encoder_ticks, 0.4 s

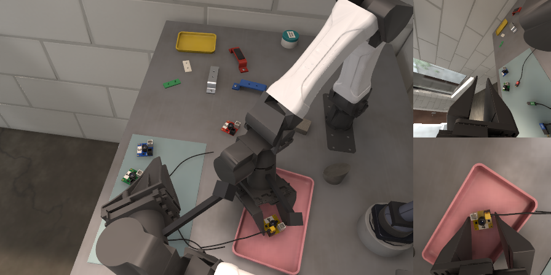R joints 47 17 115 42 71 105, 228 25 16, -18 29 -94, 84 55 1, 51. L joints 16 13 119 -23 41 94, 449 29 195, 40 -89 -21, -37 5 -93, 20. Camera 343 302 661, 7 -59 -80, -99 -14 2
2588,2242,3359,2525,2855,3242,51,2224,2195,3402,1783,2515,3119,20

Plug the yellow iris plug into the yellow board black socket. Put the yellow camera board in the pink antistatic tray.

2579,2220,3330,2602,2855,3210,51,2238,2195,3350,1913,2566,2913,19
